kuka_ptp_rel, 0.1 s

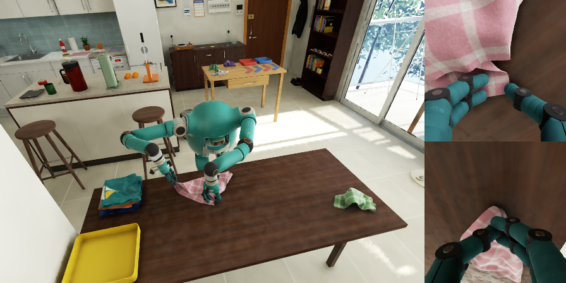R joints 33 94 14 119 108 -82 -142, 445 -316 78, 16 34 -93, -99 1 -17, 0, tips 0 -3 144, 12 2 146, -12 7 146. L joints 121 9 -58 43 -105 98 106, 576 -128 18, -2 -2 -100, 67 74 -3, 20, tips 0 20 146, 12 -16 147, -12 -18 147. Torso joints 312. Base. Camera 1347 -244 959, -81 14 -58, 21 98 -5

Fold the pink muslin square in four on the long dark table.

L: GRIP(10.9)
L: SET_thumb({thumb_x 0.0, thumb_y -1.1, thumb_z 0.0})
L: SET_index({index_x 0.0, index_y 1.5, index_z 0.0})
L: SET_middle({middle_x 0.0, middle_y 1.3, middle_z 0.0})
